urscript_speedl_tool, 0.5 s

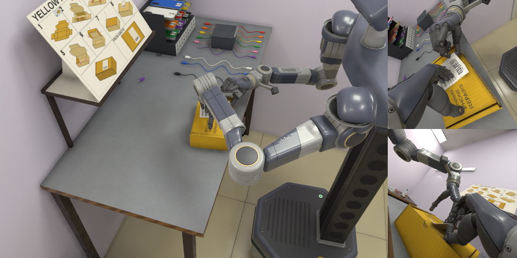R 104 899 986, -65 49 -58, -36 -87 -33, 16, tips 17 24 105, 17 67 108, 6 43 74, -10 41 65, -21 40 58. L 51 915 921, -4 99 -15, -17 -15 -97, 76, tips 15 -2 124, 22 -92 125, 4 -92 125, -12 -92 121, -28 -94 108. Base. Camera 1005, -1 73 69, 100 2 0

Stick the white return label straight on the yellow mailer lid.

speedl(in_tool([0.000, 0.000, 0.000, 0.00, 0.00, 0.00]), a=5) # right
rq_move(203) # right
set_thumb([0.004, 0.004, -0.001]) # right
set_index([0.000, 0.000, 0.000]) # right
set_middle([0.000, 0.000, 0.000]) # right
set_ring([0.000, -0.002, 0.002]) # right
set_little([-0.001, -0.002, 0.001]) # right
speedl(in_tool([0.000, 0.000, 0.000, 0.00, 0.00, 0.00]), a=5) # left
rq_move(49) # left
set_thumb([0.000, 0.000, 0.000]) # left
set_index([0.000, 0.000, 0.000]) # left
set_middle([0.000, 0.000, 0.000]) # left
set_ring([0.000, 0.000, 0.000]) # left
set_little([0.000, 0.000, 0.000]) # left
set_base([0.000, 0.000, 0.000])
